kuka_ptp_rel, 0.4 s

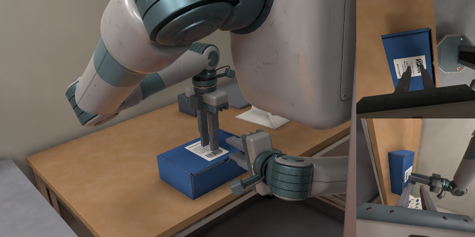R joints -4 14 -80 120 -82 -98 -18, 349 -46 945, 95 -25 -20, 21 2 98, 30. L joints 58 5 -83 92 57 -94 -3, 509 -85 886, 1 0 -100, -100 -8 -1, 30. Torso joints 848. Base. Camera -343 500 1402, 80 -46 -38, -53 -84 -10

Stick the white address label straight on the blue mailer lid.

L: PTP_REL {A1 -0.54, A2 -0.03, A3 -0.35, A4 -0.75, A5 -0.57, A6 0.76, A7 -0.44}
